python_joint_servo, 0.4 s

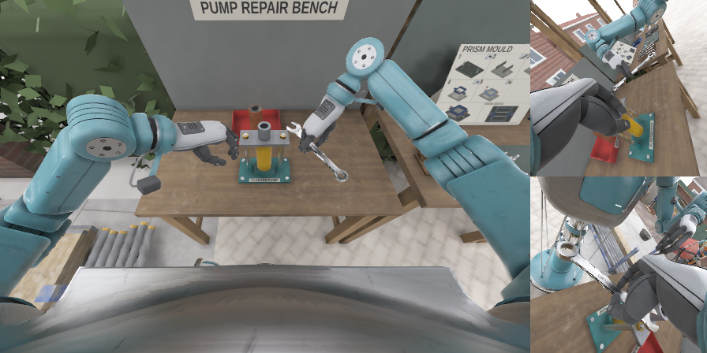R joints 64 28 -50 84 96 -101 -72, 444 -134 264, 1 -3 -100, -54 84 -3, 6, tips 17 31 107, 18 61 108, 6 44 67. L joints 36 42 -31 140 58 -74 11, 373 90 315, 16 -22 -96, -54 80 -27, 13, tips 15 -32 125, 21 -61 125, 4 -61 125. Torso joints 387. Base. Head 0 58. Camera 112 0 648, 53 0 -85, 0 -100 0
right.servo_j([1.117, 0.497, -0.870, 1.468, 1.668, -1.767, -1.254])
right.gripper.move(0.006)
right.move_thumb(0.017, 0.031, 0.107)
right.move_index(0.018, 0.061, 0.108)
right.move_middle(0.006, 0.044, 0.067)
left.servo_j([0.629, 0.741, -0.546, 2.437, 1.018, -1.284, 0.194])
left.gripper.move(0.013)
left.move_thumb(0.015, -0.032, 0.125)
left.move_index(0.021, -0.061, 0.125)
left.move_middle(0.004, -0.061, 0.125)
torso.move(0.387)
base.move(0.000, 0.000, 0.000)
head.move(-0.001, 1.014)

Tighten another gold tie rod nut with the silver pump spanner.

right.servo_j([1.093, 0.497, -0.879, 1.460, 1.649, -1.746, -1.279])
right.gripper.move(0.003)
right.move_thumb(0.018, 0.032, 0.105)
right.move_index(0.019, 0.056, 0.105)
left.servo_j([0.840, 0.363, -0.834, 2.391, 0.780, -1.593, 0.434])
